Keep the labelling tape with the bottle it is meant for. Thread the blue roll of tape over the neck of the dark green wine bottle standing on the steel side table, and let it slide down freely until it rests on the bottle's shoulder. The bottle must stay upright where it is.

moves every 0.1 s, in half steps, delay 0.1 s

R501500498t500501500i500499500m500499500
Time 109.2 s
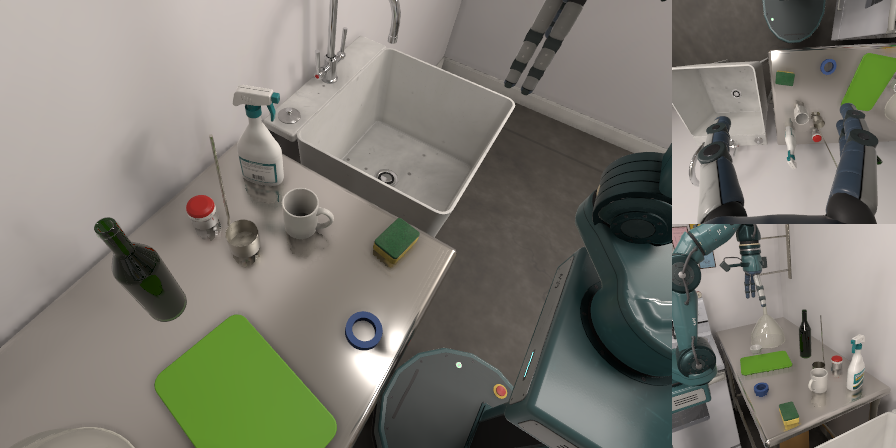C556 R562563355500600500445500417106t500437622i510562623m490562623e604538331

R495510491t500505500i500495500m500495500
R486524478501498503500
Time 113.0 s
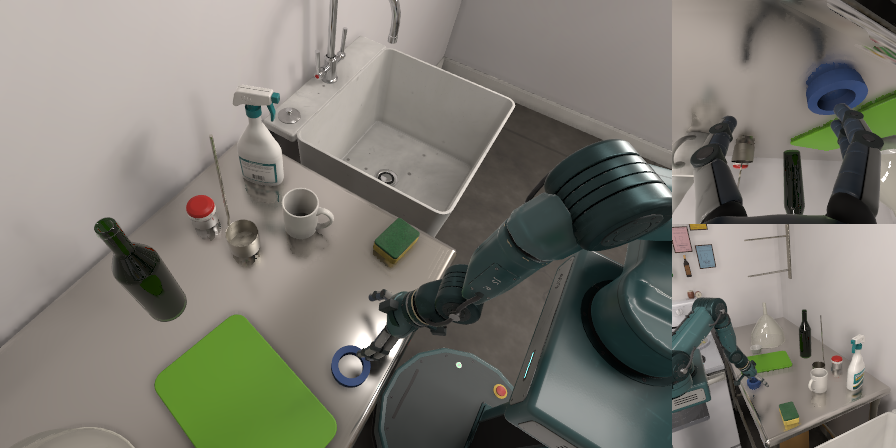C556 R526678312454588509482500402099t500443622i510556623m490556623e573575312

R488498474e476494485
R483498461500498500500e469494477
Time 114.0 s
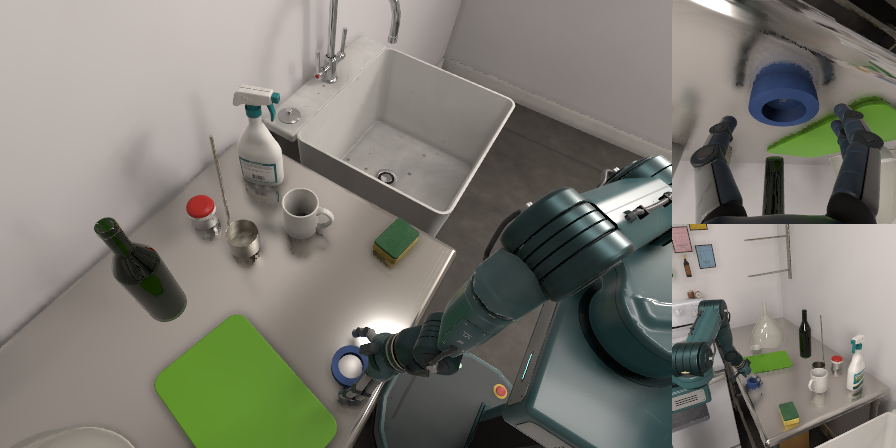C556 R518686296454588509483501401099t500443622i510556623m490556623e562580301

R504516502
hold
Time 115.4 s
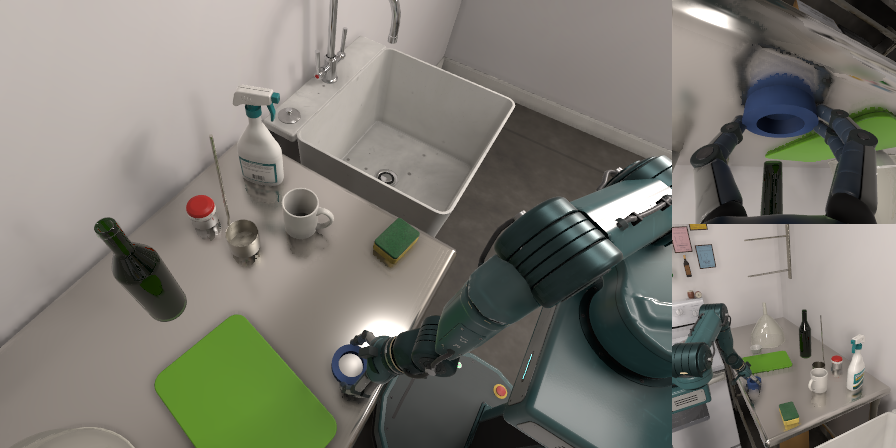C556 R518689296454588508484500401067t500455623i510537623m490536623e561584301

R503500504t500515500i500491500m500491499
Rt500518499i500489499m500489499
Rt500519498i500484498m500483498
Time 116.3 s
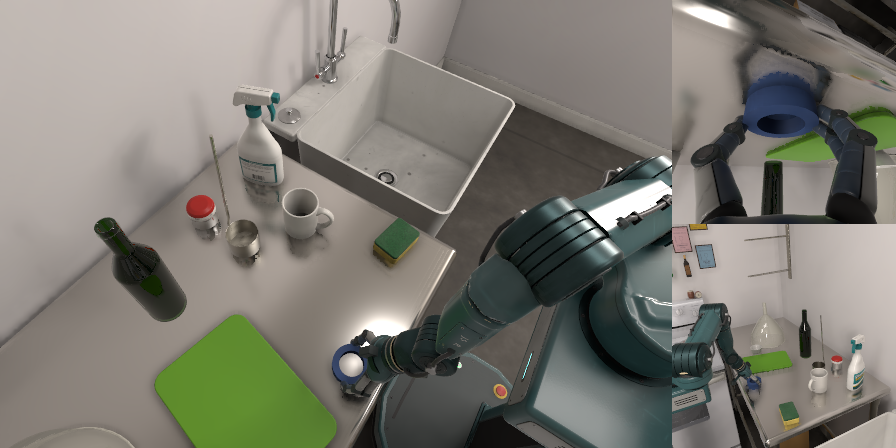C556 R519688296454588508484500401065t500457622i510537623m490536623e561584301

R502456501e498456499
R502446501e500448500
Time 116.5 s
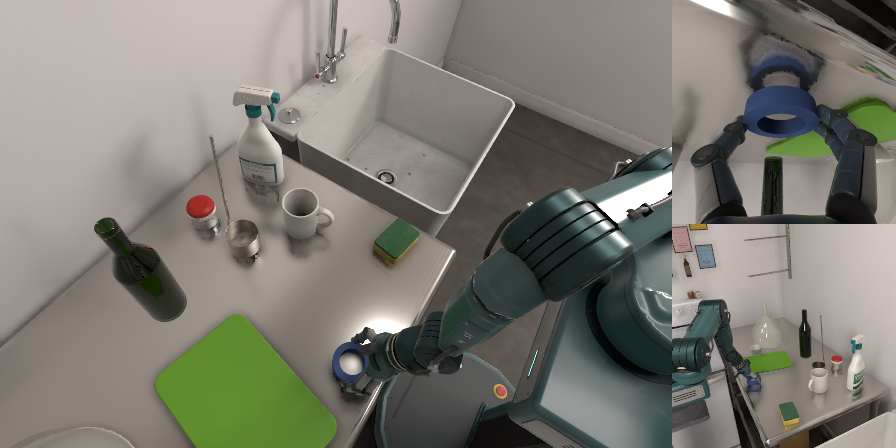C556 R518684296454588508484500401065t500457622i510537623m490536623e562580301

R502446501e502448501
R502454501e500454500
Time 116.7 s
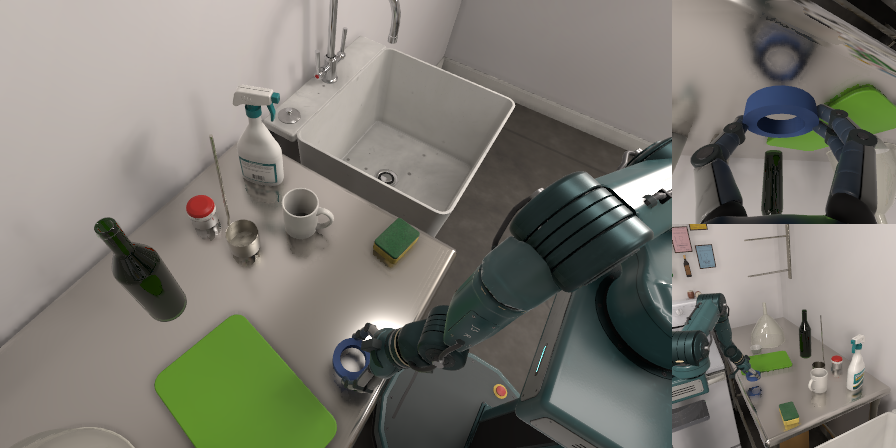C556 R518677296454588508484500401065t500457622i510537623m490536623e562575301

R502456501e500456500
R502456501e500456500
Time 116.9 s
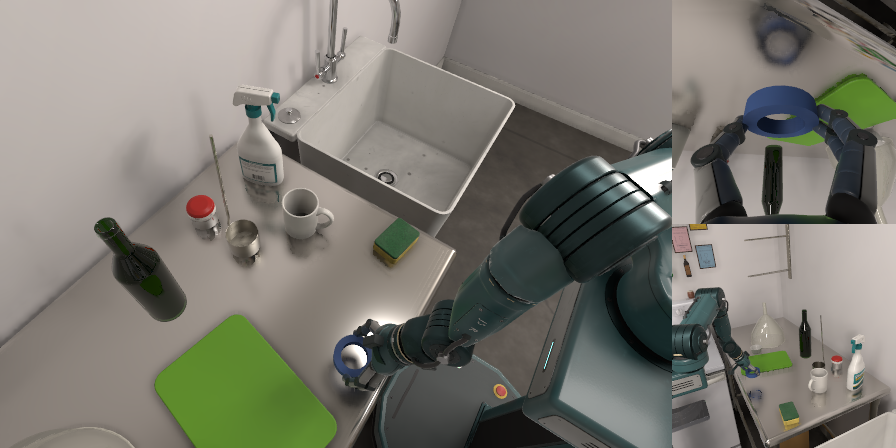C556 R518673296454588508484500401065t500457622i510537623m490536623e562569301

R502460501e500460500
R502470501e501468498
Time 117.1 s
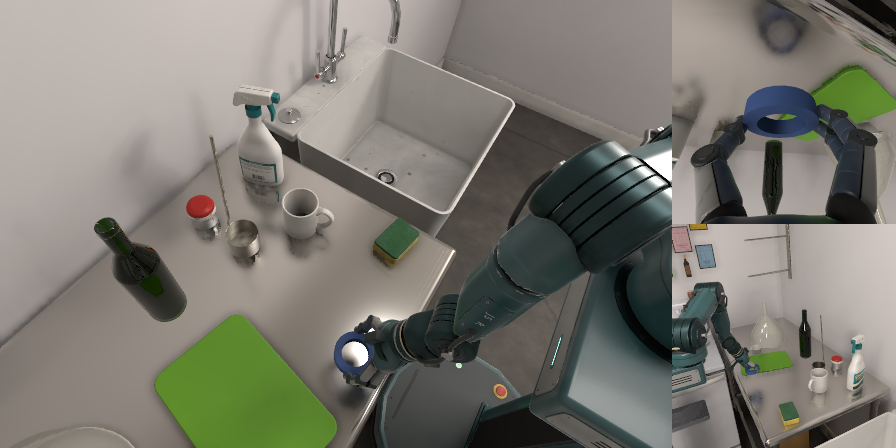C556 R518668296454588508484500401065t500457622i510537623m490536623e562565301

R504484502e496482498
Re498494499
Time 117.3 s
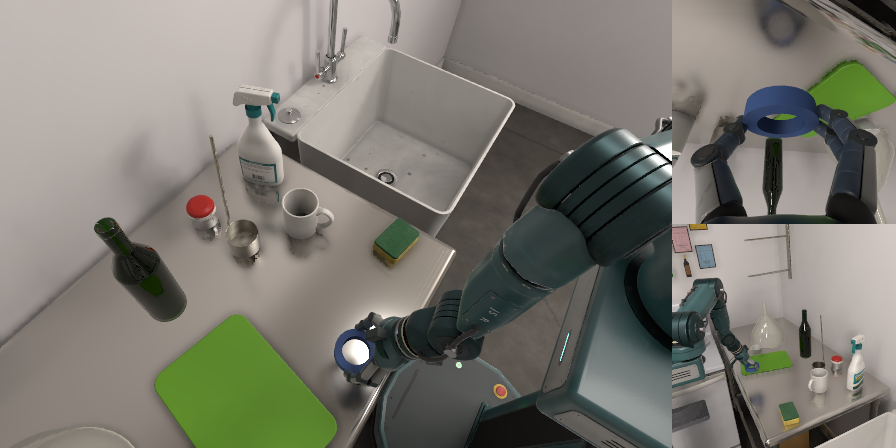C556 R518665296454588508484500401065t500457622i510537623m490536623e561561301

hold
hold
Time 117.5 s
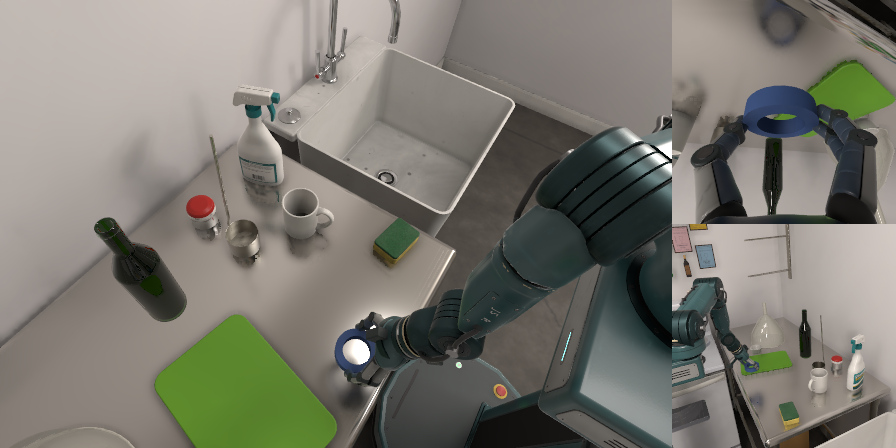C556 R518665296454588508484500401065t500457622i510537623m490536623e561561301

R502498501
hold
R502484501
R502466501
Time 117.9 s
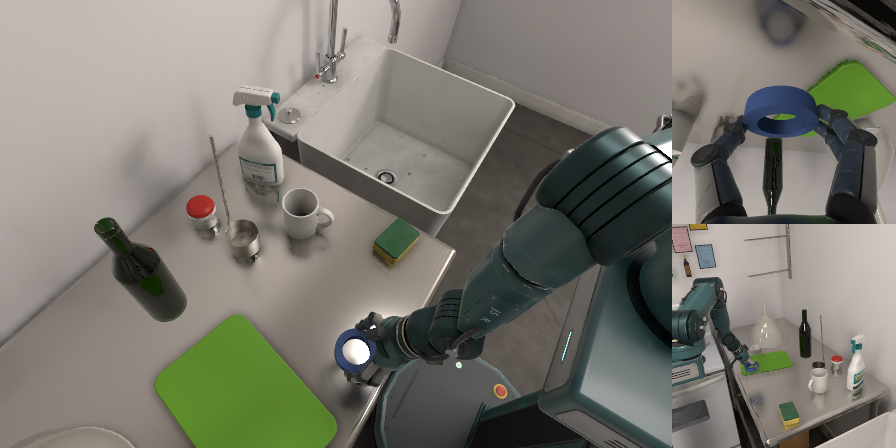C556 R518665296454588508484500401065t500457622i510537623m490536623e561560301

R498446504
R493428506
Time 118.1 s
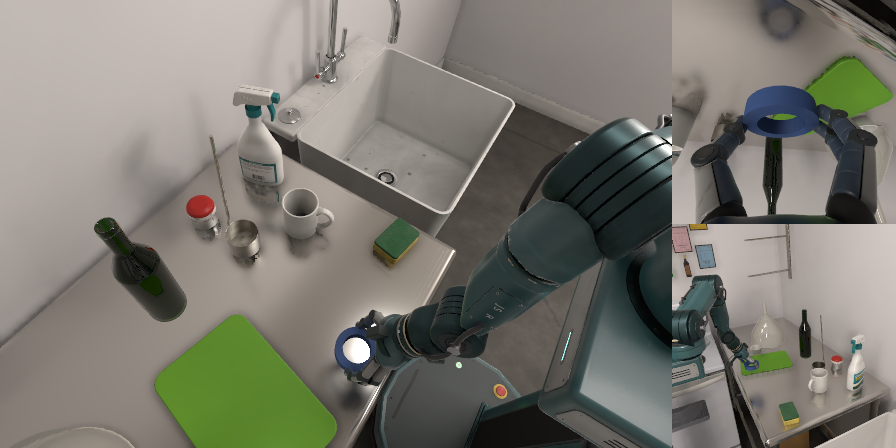C556 R518662296454588508484500401065t500457622i510537623m490536623e562557301

R486412507499500502500
R476404509
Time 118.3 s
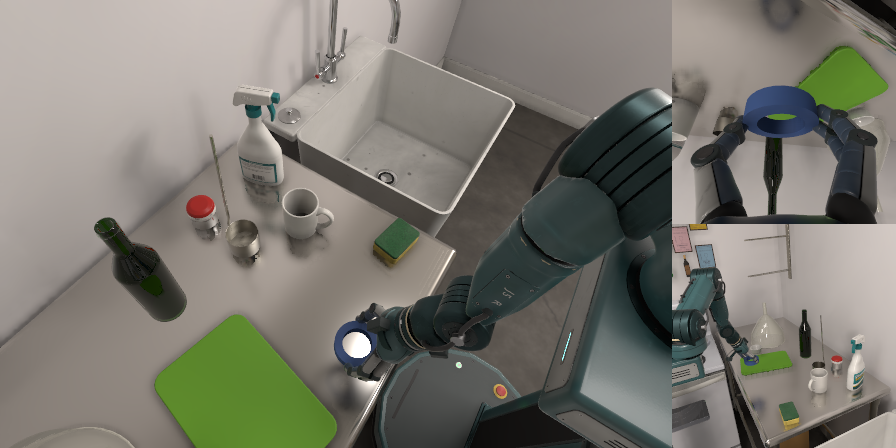C556 R517654296454588508484500401065t500457622i510537623m490536623e562550302

R464406512500502504500
R453410516502502505500
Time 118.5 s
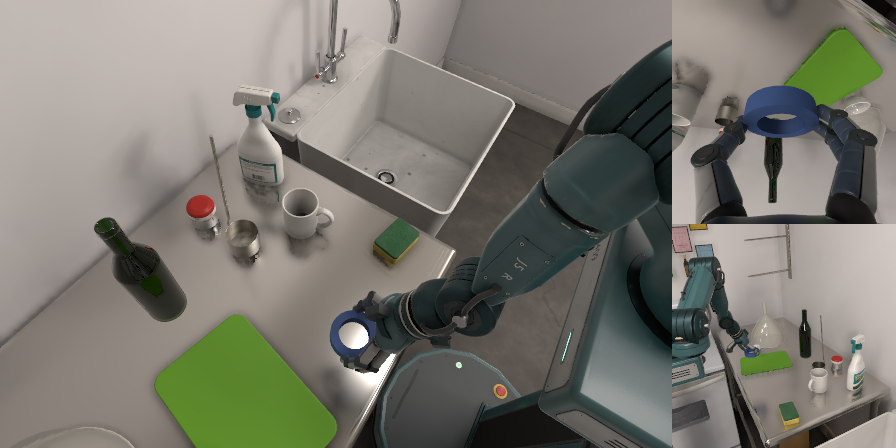C556 R516646297453588507484500401065t500457622i510537623m490536623e563541305

R442416519504500506500
R434424522503500508500
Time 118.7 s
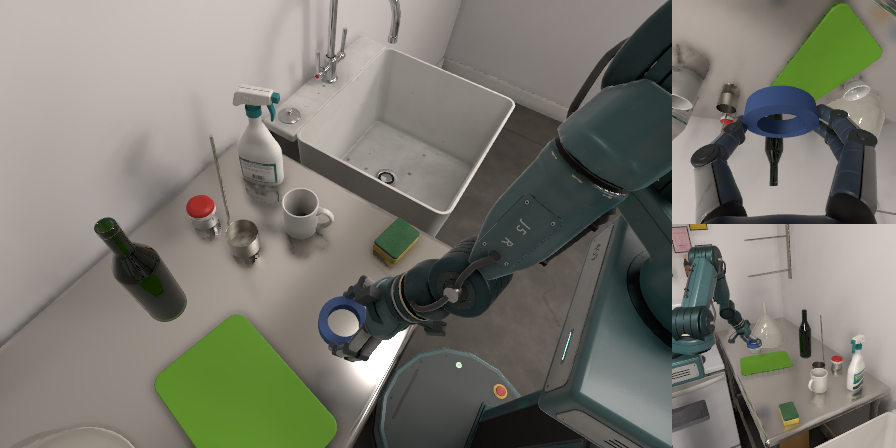C556 R509633299451587508483499401065t500457622i510537623m490536623e562533308

R427434523502500510500
R422440525502500510500
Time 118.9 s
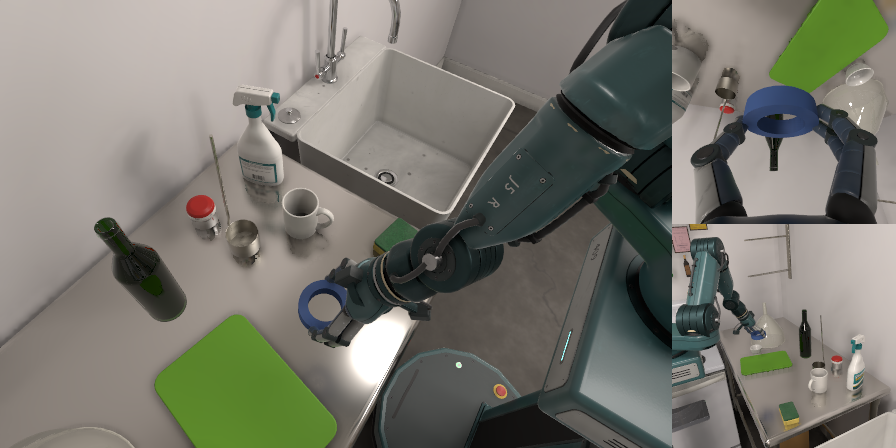C556 R502624301449586508484500401065t500457622i510537623m490536623e560528310

R417448527502500510500
R411456529502500510500
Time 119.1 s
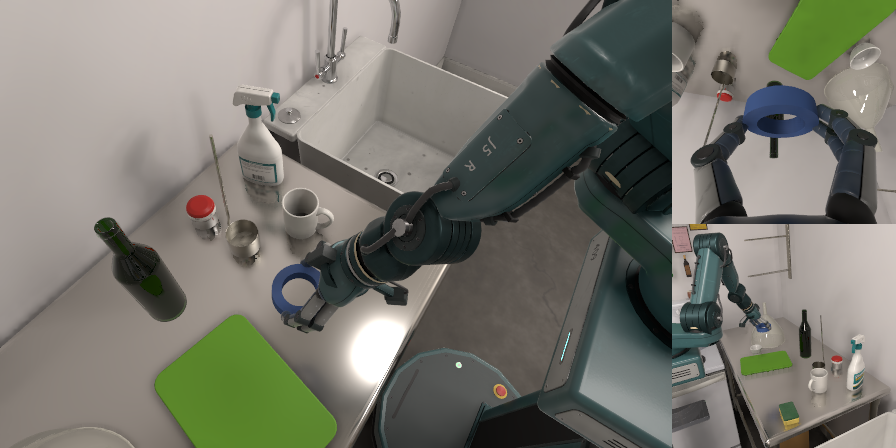C556 R493618304446584509484500401065t500457622i510537623m490536623e558526312

R410462531502502510500
R409468530502502510500
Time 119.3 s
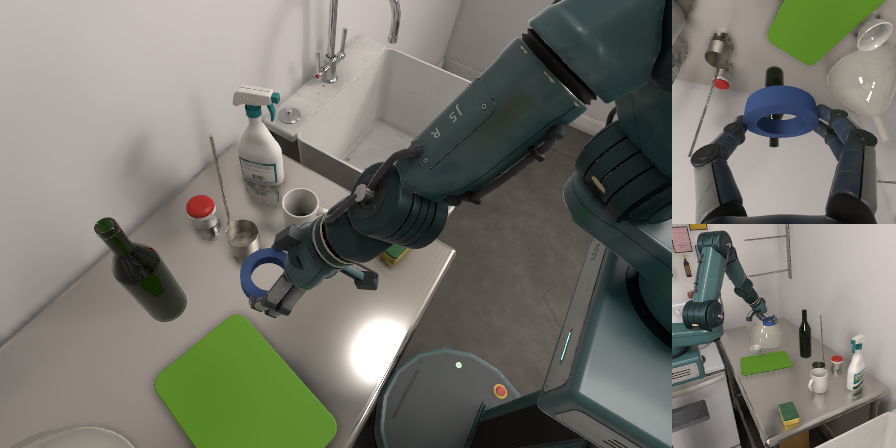C556 R482613307444582509484500401065t500457622i510537623m490536623e553525312

R410474531503500508500
R413480530503500508500
